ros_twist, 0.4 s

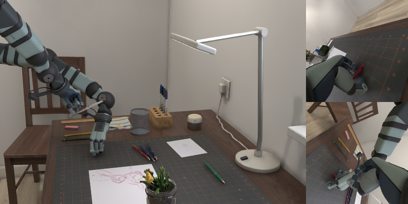R 466 -83 156, 36 -18 -91, 33 94 -6, 0, tips 15 31 89, 16 44 91, 5 38 53, -9 36 47. L 527 -85 0, -2 2 -100, 35 94 1, 16, tips 14 -19 90, 14 -59 91, 5 -36 62, -9 -33 55. Camera 463 -1209 563, 23 92 -31, 97 -24 1

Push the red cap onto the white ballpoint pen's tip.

right_twist: {linear: {x: 0.000, y: 0.000, z: 0.000}, angular: {x: 0.00, y: 0.00, z: 0.00}}
right_gripper: {position: 0.000}
right_thumb: {thumb_x: -0.002, thumb_y: 0.000, thumb_z: 0.002}
right_index: {index_x: 0.000, index_y: 0.000, index_z: 0.000}
right_middle: {middle_x: 0.000, middle_y: 0.000, middle_z: 0.000}
right_ring: {ring_x: 0.000, ring_y: 0.000, ring_z: 0.000}
left_twist: {linear: {x: 0.000, y: 0.000, z: 0.000}, angular: {x: 0.00, y: 0.00, z: 0.00}}
left_gripper: {position: 0.009}
left_thumb: {thumb_x: 0.003, thumb_y: -0.012, thumb_z: 0.000}
left_index: {index_x: 0.001, index_y: 0.016, index_z: -0.001}
left_middle: {middle_x: 0.000, middle_y: 0.000, middle_z: 0.000}
left_ring: {ring_x: 0.000, ring_y: 0.000, ring_z: 0.000}
